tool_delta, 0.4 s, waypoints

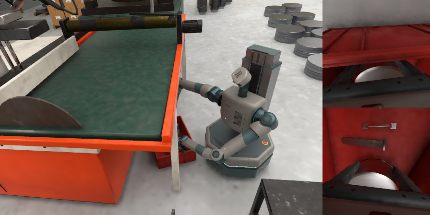R -9 1545 1525, -2 97 -24, 95 9 29, 117. L 48 1551 1345, -17 94 31, -94 -6 -33, 117. Camera 1612, -5 60 80, 100 8 0

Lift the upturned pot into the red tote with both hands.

R491502512500496497498 L488496511500495501498
